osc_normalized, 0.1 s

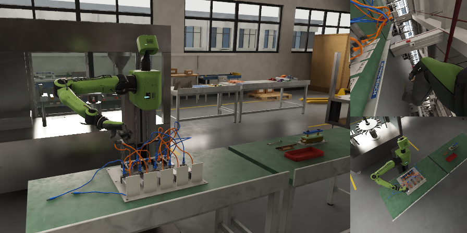R 480 -271 1168, 68 13 -72, 21 91 37, 9, tips 18 30 107, 18 64 108, 6 43 74, -10 40 66. Base. Camera 1769 -614 1629, -87 42 -24, 43 90 1

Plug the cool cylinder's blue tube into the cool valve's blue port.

[0.015, -0.051, -0.035, 0.029, 0.032, -0.101, 0.81, 0.000, 0.000, 0.000, 0.000, 0.000, 0.000, 0.000, 0.000, 0.000, 0.000, 0.000, 0.000, 0.000, 0.000, 0.000]
